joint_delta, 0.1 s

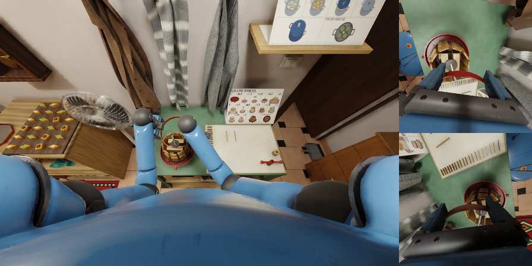R joints -41 13 109 -15 -111 -46, 456 37 331, 30 -7 -95, -94 16 -31, 89. L joints 3 4 123 3 -108 -101, 488 227 333, 31 -4 -95, 94 -16 31, 89. Torso joints 842. Base. Head 0 61. Camera 96 3 990, 49 0 -87, 0 -100 0

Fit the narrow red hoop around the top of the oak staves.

R500500504506505501499 L494500502506496504499 B500522500
